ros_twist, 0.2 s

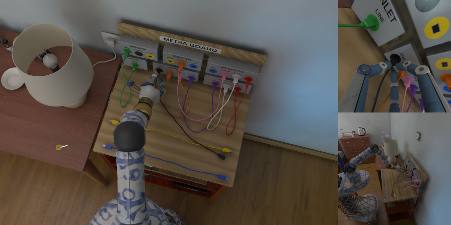R 725 31 854, 91 -12 -41, 9 -88 46, 16, tips 0 -17 146, 11 7 144, -16 9 146. Base. Camera 92 -105 2248, 33 4 -94, 13 -99 0

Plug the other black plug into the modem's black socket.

twist: {linear: {x: -0.069, y: 0.009, z: 0.050}, angular: {x: 0.00, y: 0.00, z: 0.00}}
gripper: {position: 0.022}
thumb: {thumb_x: 0.000, thumb_y: 0.000, thumb_z: 0.005}
index: {index_x: 0.005, index_y: 0.005, index_z: 0.009}
middle: {middle_x: -0.001, middle_y: 0.004, middle_z: 0.005}
cmd_vel: {linear: {x: -0.002, y: 0.000}, angular: {z: 0.00}}
